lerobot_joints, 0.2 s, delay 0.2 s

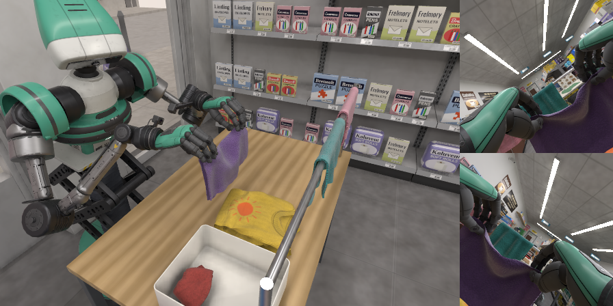R joints 44 28 -27 126 3 -58 35, 609 -91 273, 75 17 -64, 62 15 77, 4, tips 16 40 123, 21 59 125, 4 59 125, -13 54 122, -28 56 109. L joints 51 30 -35 125 0 -62 43, 607 64 277, 74 -17 -65, -63 14 -76, 4, tips 16 -40 123, 21 -58 125, 4 -59 125, -13 -55 122, -28 -57 109. Torso joints 172. Base. Camera 932 -590 666, -39 74 -55, 89 46 -2
{"right_j1.pos": 44.0, "right_j2.pos": 28.3, "right_j3.pos": -27.1, "right_j4.pos": 126.1, "right_j5.pos": 2.5, "right_j6.pos": -58.2, "right_j7.pos": 35.1, "right_grip.pos": 4, "right_thumb_x.pos": 15.5, "right_thumb_y.pos": 39.9, "right_thumb_z.pos": 122.8, "right_index_x.pos": 20.8, "right_index_y.pos": 58.5, "right_index_z.pos": 125.0, "right_middle_x.pos": 4.5, "right_middle_y.pos": 59.3, "right_middle_z.pos": 125.4, "right_ring_x.pos": -12.7, "right_ring_y.pos": 53.9, "right_ring_z.pos": 122.1, "right_little_x.pos": -27.9, "right_little_y.pos": 55.9, "right_little_z.pos": 109.2, "left_j1.pos": 50.9, "left_j2.pos": 29.7, "left_j3.pos": -35.1, "left_j4.pos": 124.9, "left_j5.pos": 0.4, "left_j6.pos": -61.7, "left_j7.pos": 42.5, "left_grip.pos": 4, "left_thumb_x.pos": 15.6, "left_thumb_y.pos": -39.9, "left_thumb_z.pos": 123.0, "left_index_x.pos": 20.9, "left_index_y.pos": -58.0, "left_index_z.pos": 125.0, "left_middle_x.pos": 4.4, "left_middle_y.pos": -59.1, "left_middle_z.pos": 124.9, "left_ring_x.pos": -12.7, "left_ring_y.pos": -54.7, "left_ring_z.pos": 121.9, "left_little_x.pos": -27.8, "left_little_y.pos": -56.5, "left_little_z.pos": 109.3, "t1.pos": 171.9, "forward.pos": 0.0, "left.pos": 0.0, "turn_left.pos": 0.0}

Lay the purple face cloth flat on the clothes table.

{"right_j1.pos": 40.1, "right_j2.pos": 29.2, "right_j3.pos": -27.6, "right_j4.pos": 128.8, "right_j5.pos": 1.3, "right_j6.pos": -58.5, "right_j7.pos": 35.7, "right_grip.pos": 0, "right_thumb_x.pos": 16.4, "right_thumb_y.pos": 46.7, "right_thumb_z.pos": 120.5, "right_index_x.pos": 21.0, "right_index_y.pos": 53.5, "right_index_z.pos": 123.4, "right_middle_x.pos": 4.6, "right_middle_y.pos": 56.5, "right_middle_z.pos": 124.3, "right_ring_x.pos": -12.7, "right_ring_y.pos": 53.8, "right_ring_z.pos": 122.1, "right_little_x.pos": -28.0, "right_little_y.pos": 55.9, "right_little_z.pos": 109.2, "left_j1.pos": 46.7, "left_j2.pos": 31.9, "left_j3.pos": -34.7, "left_j4.pos": 128.1, "left_j5.pos": 0.2, "left_j6.pos": -61.5, "left_j7.pos": 43.2, "left_grip.pos": 0, "left_thumb_x.pos": 15.6, "left_thumb_y.pos": -46.0, "left_thumb_z.pos": 120.6, "left_index_x.pos": 20.3, "left_index_y.pos": -53.4, "left_index_z.pos": 123.8, "left_middle_x.pos": 4.5, "left_middle_y.pos": -57.3, "left_middle_z.pos": 124.0, "left_ring_x.pos": -12.6, "left_ring_y.pos": -54.8, "left_ring_z.pos": 121.6, "left_little_x.pos": -27.7, "left_little_y.pos": -56.4, "left_little_z.pos": 109.3, "t1.pos": 171.9, "forward.pos": 0.0, "left.pos": 0.0, "turn_left.pos": 0.0}
